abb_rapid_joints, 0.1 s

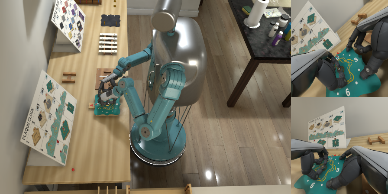R joints 7 13 -40 114 17 -41 60, 394 65 36, 0 83 -55, 100 1 0, 51, tips 17 -1 124, 16 95 126, 5 35 76. L joints 23 27 -50 130 -3 -100 61, 390 128 25, 0 0 -100, -99 -13 0, 10, tips 18 -29 107, 18 -65 108, 7 -43 74. Torso joints 307. Base. Camera 313 1066 1333, -9 -60 -79, -100 4 8
T_ROB_R: MoveAbsJ [6.7,13.1,-39.6,113.7,17.2,-41.1,60.4], vmax, fine, tool0;
T_ROB_R: g_MoveTo 50.6;
T_ROB_R: Set_thumb [17.5,-0.9,124.4];
T_ROB_R: Set_index [16.5,94.5,125.8];
T_ROB_R: Set_middle [5.3,34.7,75.7];
T_ROB_L: MoveAbsJ [22.6,27.3,-49.8,130.3,-2.7,-99.8,60.9], vmax, fine, tool0;
T_ROB_L: g_MoveTo 10.5;
T_ROB_L: Set_thumb [17.7,-28.7,106.8];
T_ROB_L: Set_index [17.5,-65.2,107.9];
T_ROB_L: Set_middle [6.6,-43.0,73.9];
Set_torso [307.4];
Set_base [0.0,0.0,0.0];

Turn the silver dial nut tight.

T_ROB_R: MoveAbsJ [6.7,13.0,-39.6,113.3,17.2,-41.4,60.3], vmax, fine, tool0;
T_ROB_R: g_MoveTo 50.5;
T_ROB_R: Set_thumb [15.0,-0.8,124.4];
T_ROB_R: Set_index [15.1,93.1,125.6];
T_ROB_R: Set_middle [5.3,34.6,75.7];
T_ROB_L: MoveAbsJ [23.2,28.9,-49.7,130.5,-0.2,-97.4,58.2], vmax, fine, tool0;
T_ROB_L: g_MoveTo 4.2;
T_ROB_L: Set_thumb [17.7,-33.7,106.8];
T_ROB_L: Set_index [18.5,-60.2,107.9];
T_ROB_L: Set_middle [6.6,-43.1,74.0];
